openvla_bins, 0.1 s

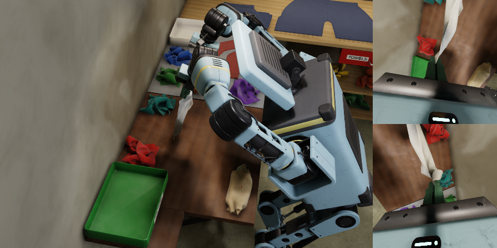R 31 -238 1851, -39 73 56, -91 -42 -9, 2. L -9 -109 1708, -34 55 76, 91 38 13, 2. Base. Camera 1387, 3 -75 -67

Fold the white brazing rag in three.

128 128 128 128 128 128 0 128 128 128 128 128 128 0 128 128 128
